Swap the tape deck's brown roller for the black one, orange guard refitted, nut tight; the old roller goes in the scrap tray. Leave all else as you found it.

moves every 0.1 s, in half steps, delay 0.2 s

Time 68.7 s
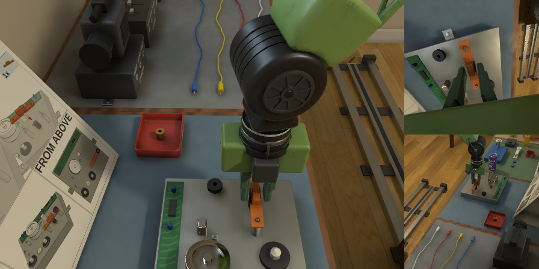C545 R520621333500600500600500497024e594469345

R476480515500474500500
R462500523500466500500
R460504526500462500500
R460508526500462500500
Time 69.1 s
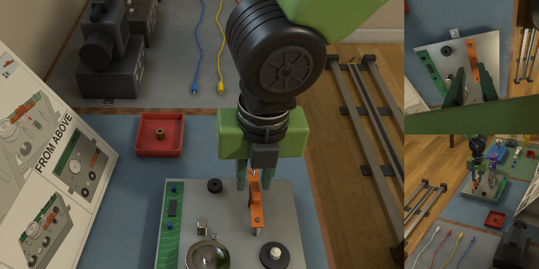C545 R516615335500600500599500510038e594468347

R462514525502462500500
R466522521502462500500
R473530516500462500500
R482528511500470500500
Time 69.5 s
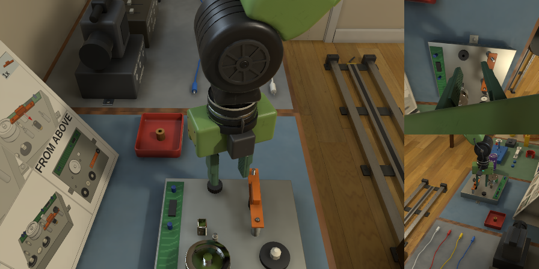C545 R508617340500600500592500539040e588473350

R493512505500486502500
hold
hold
hold
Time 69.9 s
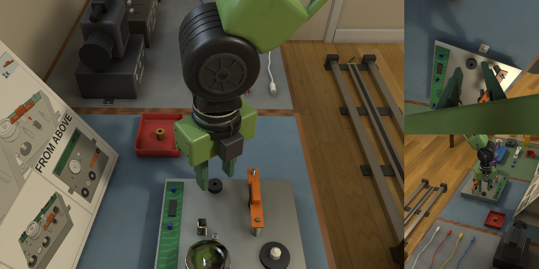C545 R504622342500600500584500554040e585476351

R500520502
R500538502
R500538500
R500520500
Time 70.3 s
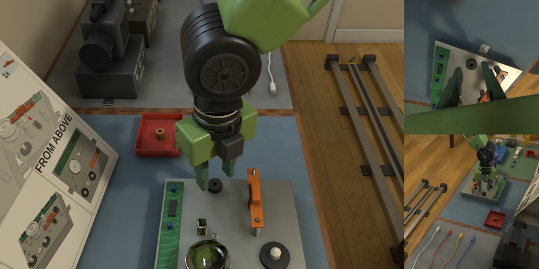C545 R504625343500600500584500554040e583478351

R500510500
hold
hold
R500500500500500500460
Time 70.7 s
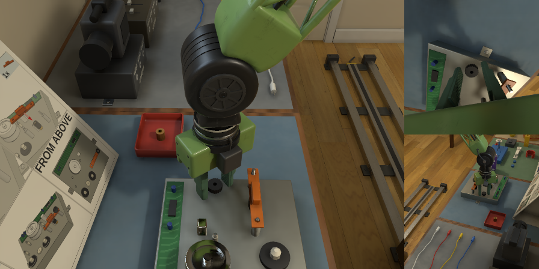C545 R504629343500600500584500554040e581480351

hold
hold
hold
hold
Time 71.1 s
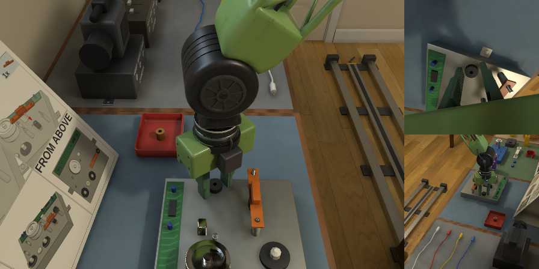C545 R504629343500600500584500554024e581480351

hold
R500496500500498500500
R500478500500486500500
R500458500500472500500
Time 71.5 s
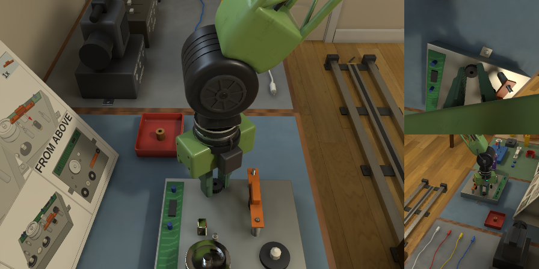C545 R504629343500600500584500554023e581479351

R500448500500468500500
R502450500500468498500
R512460502500466500500
R522472501500466500500
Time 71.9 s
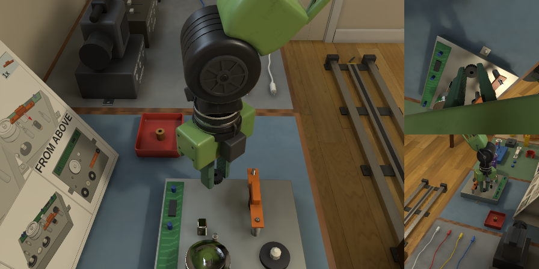C545 R504620343500600500572500570023e587474351

R530482502500468500500
R536490503500468500500
R538494504500466500500
R540496502500466498500
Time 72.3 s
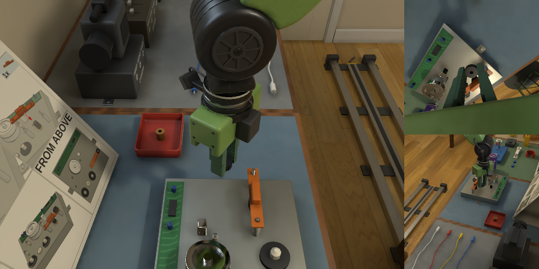C545 R510615343500600500552500586023e592469352

R538504502500468498500
R534508503500468500500
R522510503500468500500
R508510501500470500500
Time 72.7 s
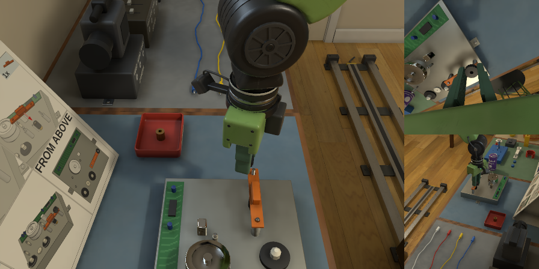C545 R518615344500600500528500596023e597466352

R500508500500480500500
R500502500
hold
hold
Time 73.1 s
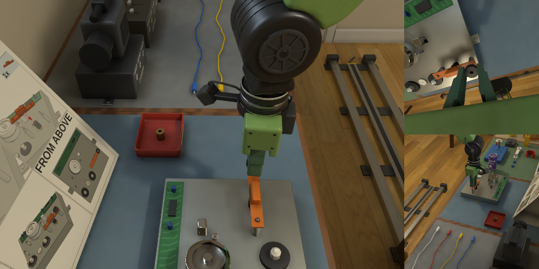C545 R520616344500600500510500599023e596466352

hold
R500504498
R500508498
R498514500
R500514502
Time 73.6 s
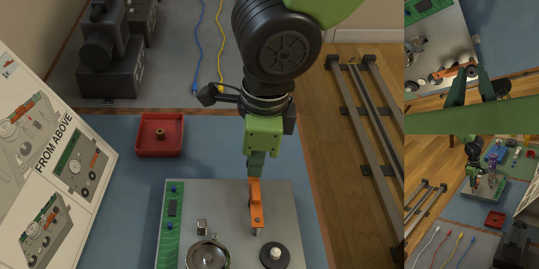C545 R520617344500600500510500599023e596467352

R500512500500506500500
R500506500500534500500
R500502500500564500500
R500502500500576500500
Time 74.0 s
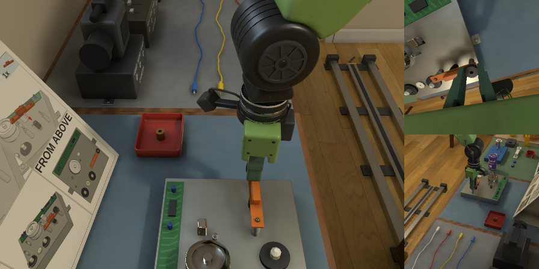C545 R520620344500600500521500598023e594468352

R500502500500578500500
R500502500500580500500
R500502500500580500500
R500502500500578500500
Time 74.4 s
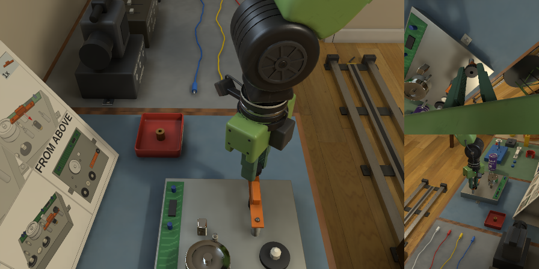C545 R520620344500600500573500569023e594468352

R500502500500578500500
R500502500500578500500
R500502500500578500500
R500502500500580500500
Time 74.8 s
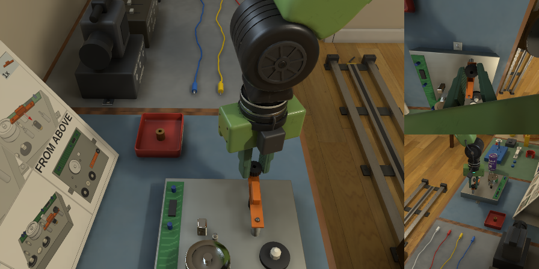C545 R520620344500600500599500515023e594468352

R500502500500580500500
R500502500500578500500
R500502500500578500500
R500502500500578500500
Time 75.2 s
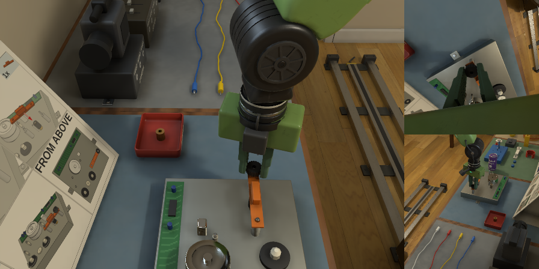C545 R520620344500600500590500456023e594468352

R500502500500580500500
R500502500500580500500
R500502500500578500500
R500502500500578500500
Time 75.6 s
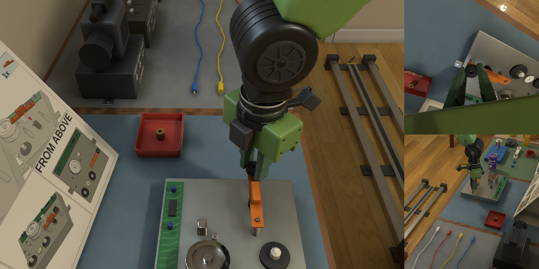C545 R520620344500600500549500413023e594468352

R500502500500578500500
R500502500500578500500
R500502500500580500500
R500500500500580500500
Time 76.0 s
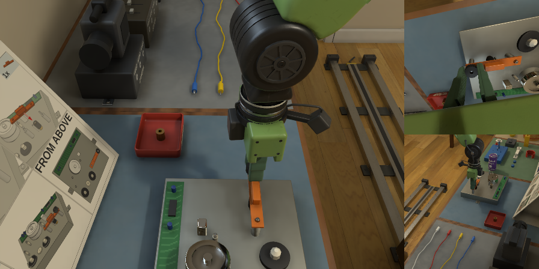C545 R520620344500600500491500400023e594468352

R500500500500578500500
R500500500500578500500
R500500500500578500500
R500500500500578500500
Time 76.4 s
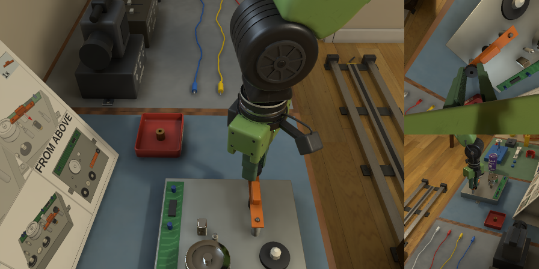C545 R520620344500600500436500423023e594468352

R500500500500580500500
R500500500500580500500
R500500500500578500500
R500500500500578500500
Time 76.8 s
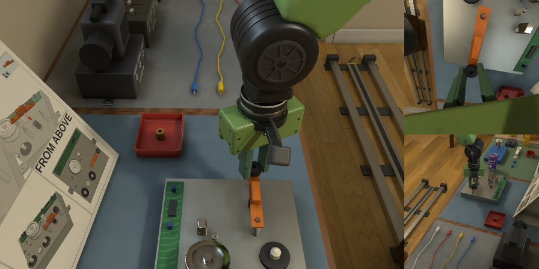C545 R520620344500600500403500474023e594468352

R500500500500578500500
R500500500500578500500
R500500500500580500500
R500500500500580500500
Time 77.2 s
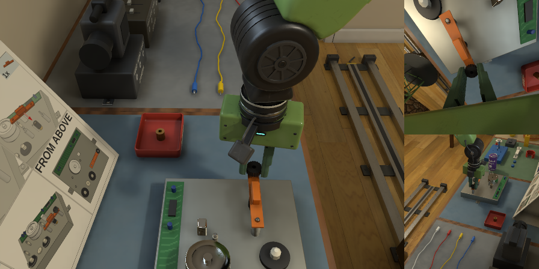C545 R520620344500600500406500533023e594468352

R500500500500578500500
R500500500500578500500
R500500500500568500500
R500500500500538500500
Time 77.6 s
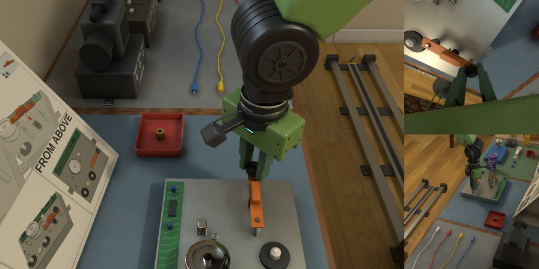C545 R520620344500600500441500581023e594468352

R500500500500512500500
hold
hold
R500500500500500500510
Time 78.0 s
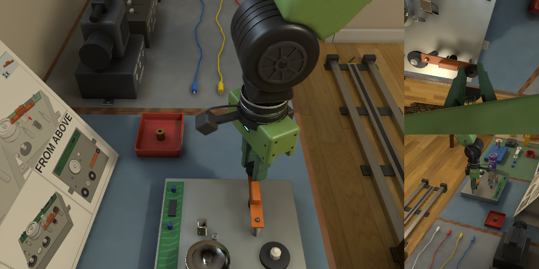C545 R520620344500600500456500590023e594468352

R500500500500500500506
hold
hold
R500496500500496500500
R500486500500482500500
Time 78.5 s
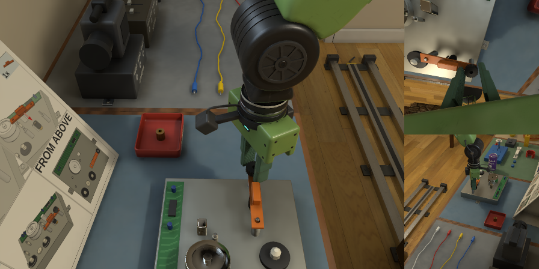C545 R520620344500600500456500590029e594468352

R500480500500464500503
R500486500500442500500
R500496500500428500500
R500500500500422500500
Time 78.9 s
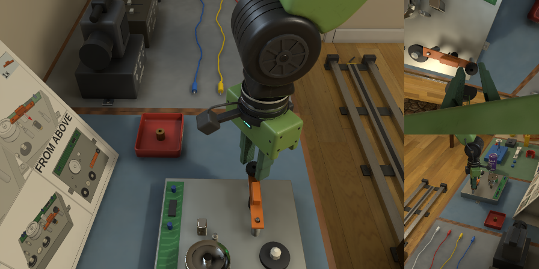C545 R520617344500600500439500579032e596466352

R500500500500422500500
R500500500500422500500
R500500500500420500500
R500500500500420500500
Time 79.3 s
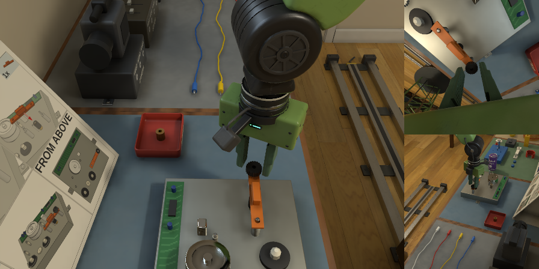C545 R520617344500600500405500531032e596466352

R500500500500422500500
R500500500500422500500
R500500500500422500500
R500500500500422500500
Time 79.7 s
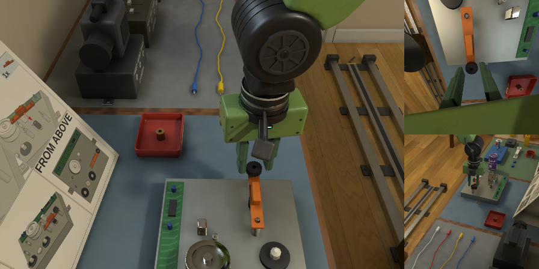C545 R520617344500600500404500471032e596466352

R500500500500422500500
R500500500500422500500
R500500500500422500500
R500500500500420500500
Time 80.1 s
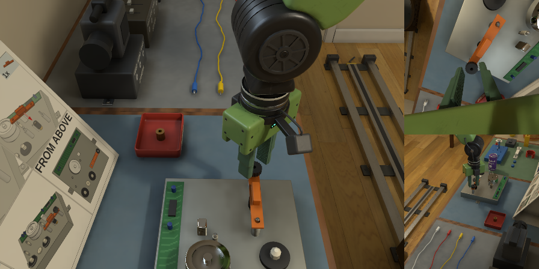C545 R520617344500600500437500422032e596466352

R500500500502420500500
R500500500502422500500
R500500500500422500500
R500500500500422500500
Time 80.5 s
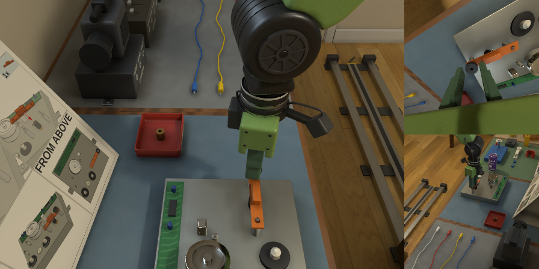C545 R520617344500600500493500400032e596466352

R500500500500422500500
R500500500500422500500
R500500500500422500500
R500500500500422500500
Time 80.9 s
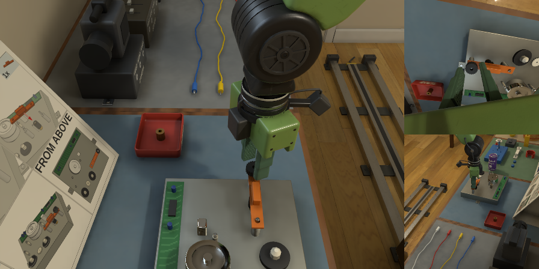C545 R520617344500600500551500414032e596466352

R500500500500420500500
R500500500500420500500
R500500500500422500500
R500500500500422500500
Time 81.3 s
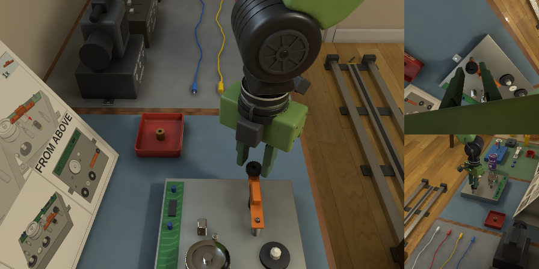C545 R520617344500600500591500458032e596466352

R500500500500422500500
R500500500502422500500
R500500500502422500500
R500500500500422500500
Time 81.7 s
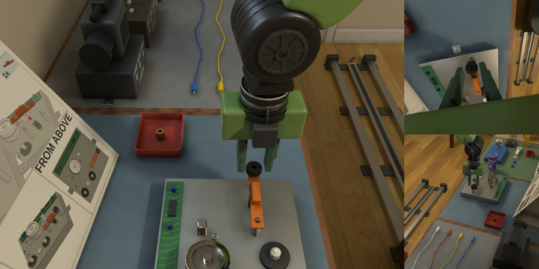C545 R520617344500600500599500517032e596467352

R500500500500422500500
R500508500500436500500
R500518500500454500500
R500518500500474500500
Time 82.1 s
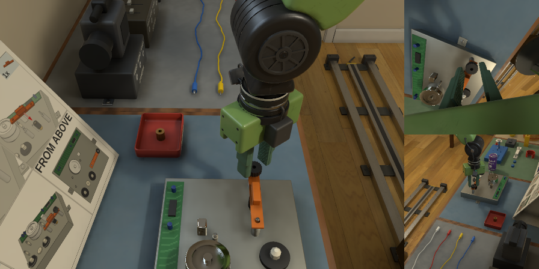C545 R520617344500600500573500569032e596467352

hold
R500500500
R500500500500500500468
R500500500
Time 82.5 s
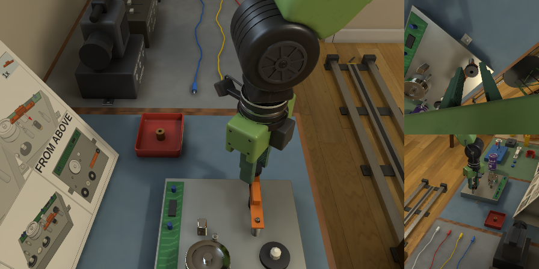C545 R520619344500600500560500580032e594468352

hold
hold
hold
hold
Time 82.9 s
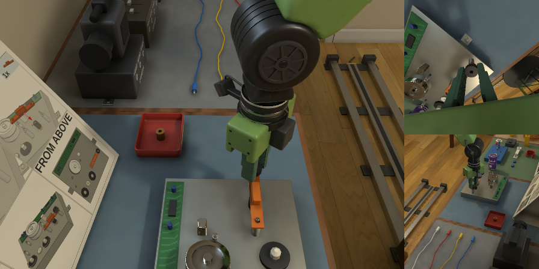C545 R520619344500600500560500580024e594468352

R500500500500502500500
R500500500500528500500
R500500500500560500500
R500500500500576500500
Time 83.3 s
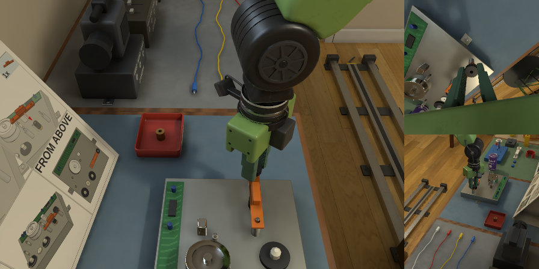C545 R520620344500600500563500578023e594468352

R500500500500580500500
R500500500500580500500
R500500500500580500500
R500500500500580500500
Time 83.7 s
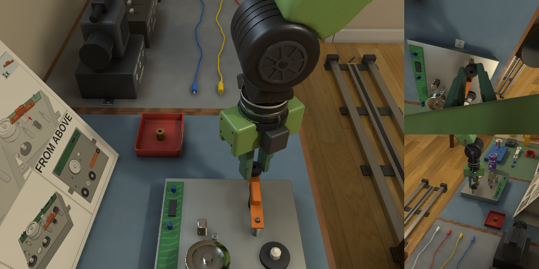C545 R520620344500600500595500531023e594468352

R500500502500580500500
R500500502500580500500
R500500500500580500500
R500500500500580500500
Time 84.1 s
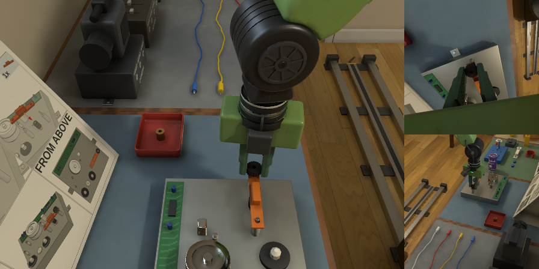C545 R520620344500600500596500470023e594468352

R500500500500580500500
R500500500500580500500
R500500500500580500500
R500500500500578500500
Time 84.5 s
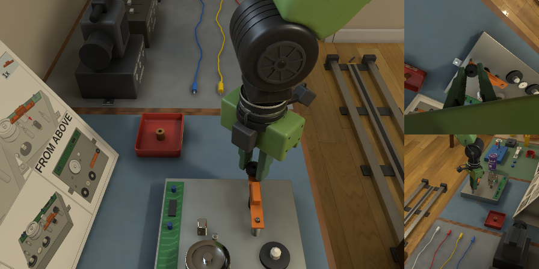C545 R520620344500600500561500421023e594468352

R500500500500578500500
R500500500500580500500
R500500500500580500500
R500500500500580500500
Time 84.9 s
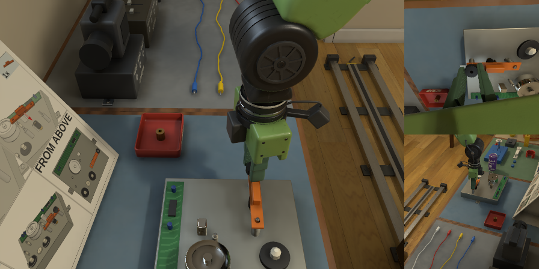C545 R520620344500600500505500400023e594468352

R500500500500580500500
R500500500500580500500
R500500500500580500500
R500500500500580500500
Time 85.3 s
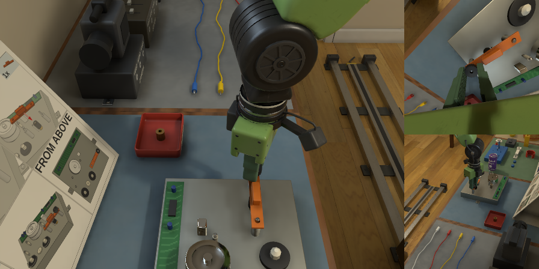C545 R520620344500600500446500416023e594468352

R500500500500580500500
R500500500500580500500
R500500500500580500500
R500500498500580500500
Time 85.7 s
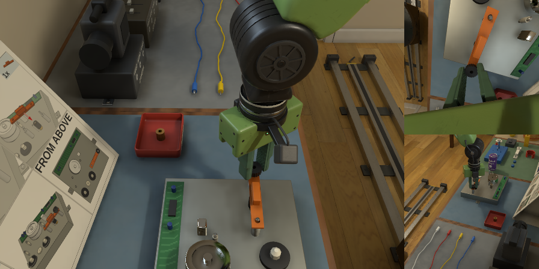C545 R520620344500600500407500462023e594468352

R500500498500580500500
R500500500500578500500
R500500500500578500500
R500500500500580500500
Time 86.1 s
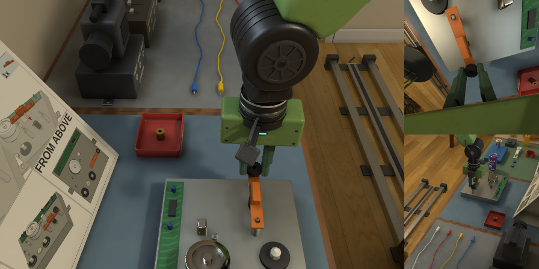C545 R520620344500600500403500522023e594468352

R500500500500580500500
R500500500500580500500
R498500500500574500500
R498500500500546500500
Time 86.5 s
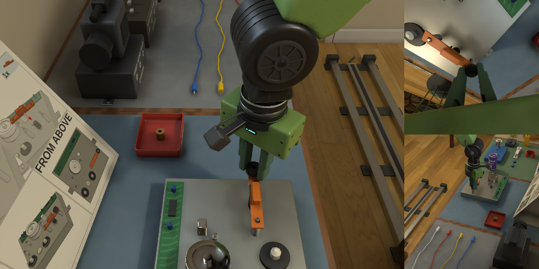C545 R520620344500600500433500574023e594468352

hold
R498500500500502500500
hold
R498500500502500500510
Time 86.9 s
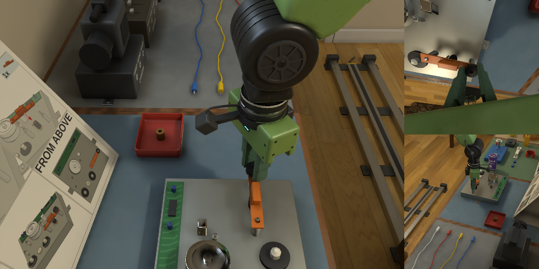C545 R520620344500600500456500590023e594468352

R498500500502498500506
hold
hold
R500498500500498500500
